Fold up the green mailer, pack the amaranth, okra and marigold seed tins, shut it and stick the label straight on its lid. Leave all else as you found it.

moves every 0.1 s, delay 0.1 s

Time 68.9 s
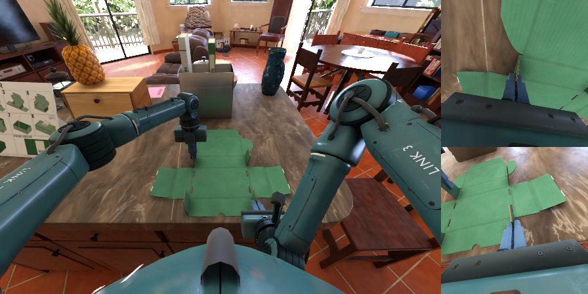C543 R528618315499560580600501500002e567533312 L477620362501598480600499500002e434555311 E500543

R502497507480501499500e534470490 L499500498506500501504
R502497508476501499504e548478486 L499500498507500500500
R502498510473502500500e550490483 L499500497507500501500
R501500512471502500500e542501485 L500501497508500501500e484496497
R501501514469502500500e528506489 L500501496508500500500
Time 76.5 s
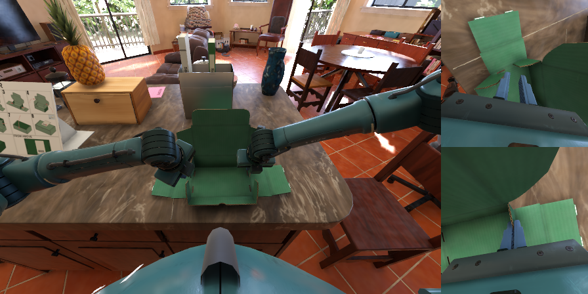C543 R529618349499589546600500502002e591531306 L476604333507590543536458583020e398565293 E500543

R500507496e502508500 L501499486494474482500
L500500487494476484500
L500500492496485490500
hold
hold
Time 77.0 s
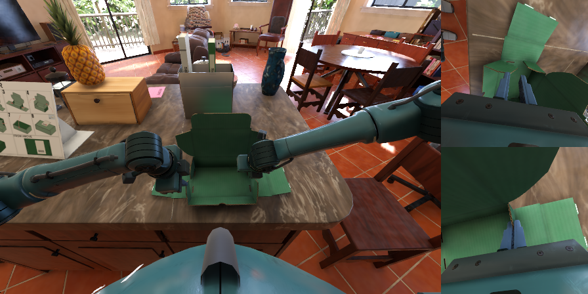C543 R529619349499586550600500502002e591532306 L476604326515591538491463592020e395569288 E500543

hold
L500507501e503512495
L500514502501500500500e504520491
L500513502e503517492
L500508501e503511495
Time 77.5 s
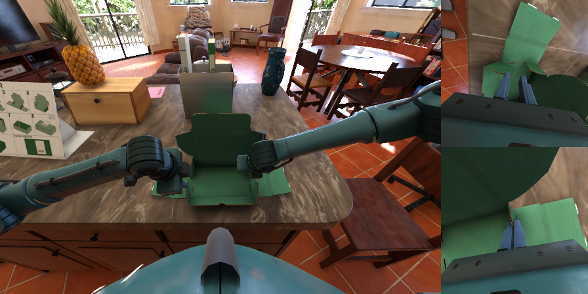C543 R529619349499586550600500502002e591532306 L476608327515591539491462592020e396575286 E500543

L500506501499501500503e504509496
L500506502497501500503e504507498
L500507504494501500500
L500507506491502501500
L500509510486502501500
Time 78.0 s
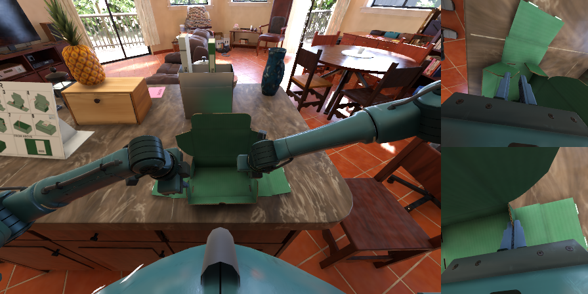C543 R529619349499586550600500502002e591532306 L476608328516592535492466594020e398577286 E500543

L500510512483502500500
L500510513489502500500
L500511514496501500500
L499512515
L499513514
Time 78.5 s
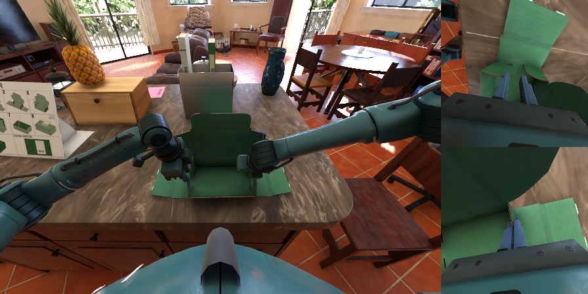C543 R528619349499586550600500502002e591532306 L476610335517597516495484599022e403576291 E500543

L499513511
L499512508
L500512505
L501512503
L505512500
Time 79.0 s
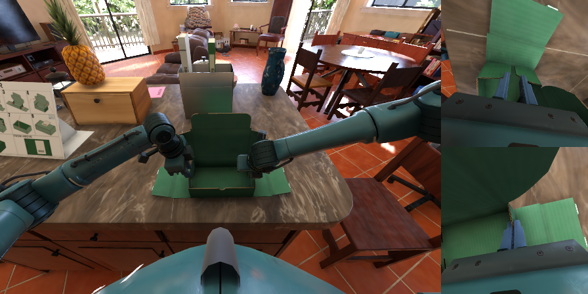C543 R528619349499586550600500502002e591532306 L476614341517597517494484599022e405577291 E500543

L510511498
L513511497
R500506497 L512513497
L507513497
hold
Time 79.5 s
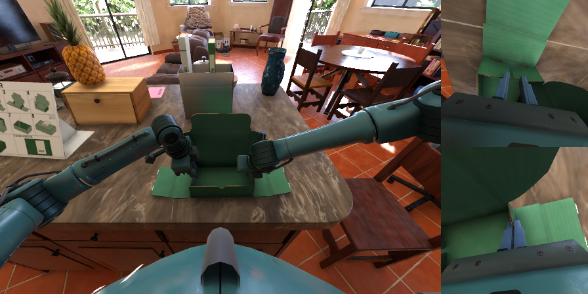C543 R529619349499586551600500502002e591532306 L481615342517597518495483598022e408578293 E500543

R500505497497499500500
hold
hold
R500501501500500500500
hold
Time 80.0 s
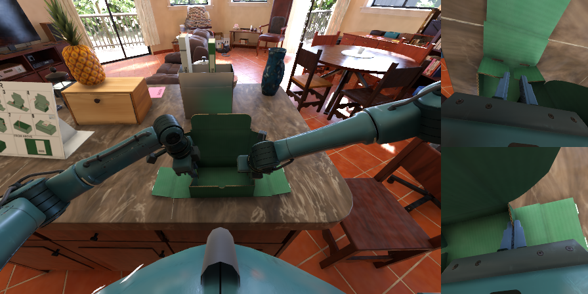C543 R529619349499586551600500502002e592532306 L481615342517597517495483598022e408578293 E500543

L502511498
hold
R500501501499500500523
hold
R500501501500500500500
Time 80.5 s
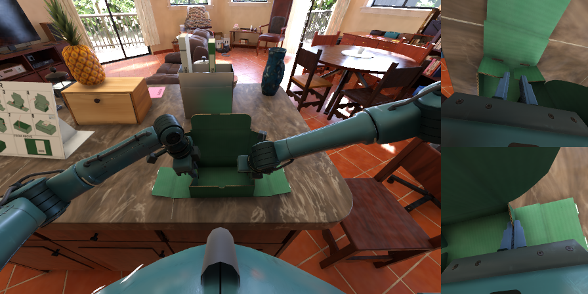C543 R529619349499586551600500502008e592532306 L481615342517597517495484599022e409578294 E500543

hold
hold
hold
R500499501
R501487495497500500500
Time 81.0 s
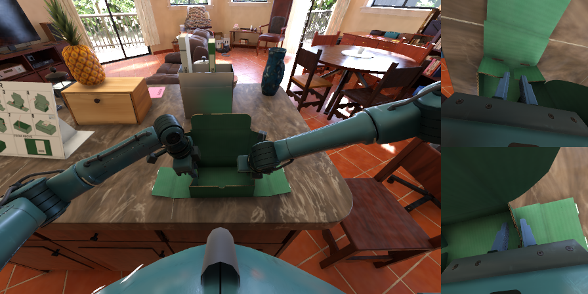C543 R529619349499586551600500502025e592532306 L481615342517597517495484599022e409578294 E500543

R503471488496500500497
R515471488494500499500
R529482492489500499500
R540493496485500500500
R545499498484500500500
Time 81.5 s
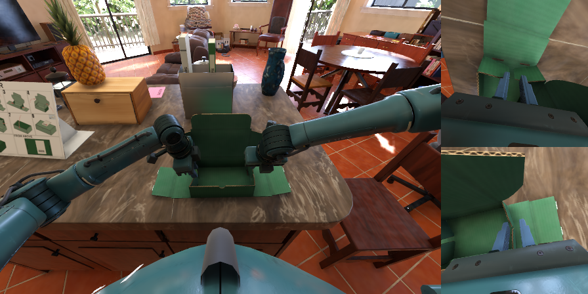C543 R538607344499592539600500503022e603523298 L481615342517597517495484599022e409578294 E500543

R547501497484500500500
R547501497484500499500
R545503497483500499500
R541507498483500500500
R530517499488500500500
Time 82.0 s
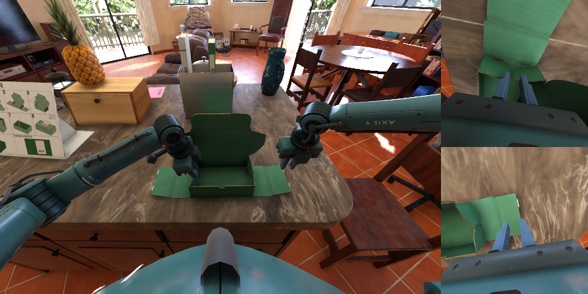C543 R563608342499600509600500502022e614526289 L481615342518597517495484599022e409578294 E500543

R517529499494500499500e502520502
R506537500e497522507
R499538501e493516509
R497526501e494511507
Re498504502
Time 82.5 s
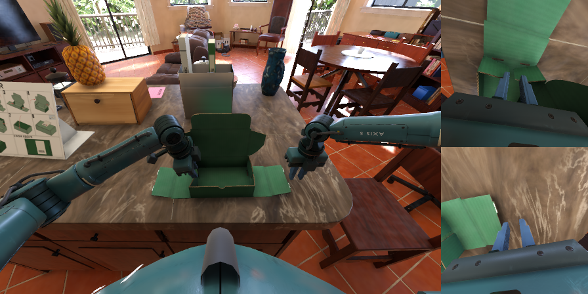C543 R569625341500600500600500502022e613535292 L481615342518597517495484599022e409577294 E500543

R500501501
hold
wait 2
R500501501
R500501502
hold
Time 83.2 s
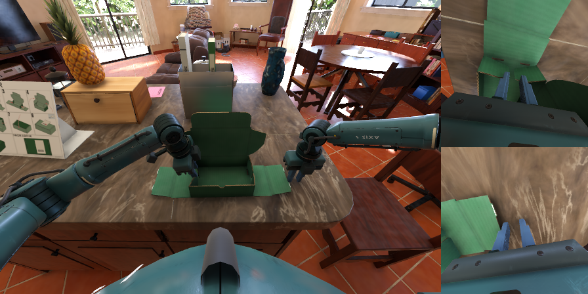C543 R569625341500600500600500502022e613534292 L481614342518597517495484599022e409577294 E500543

hold
hold
R495501501500500501500
R492501502500500503500
R493500501499500508500
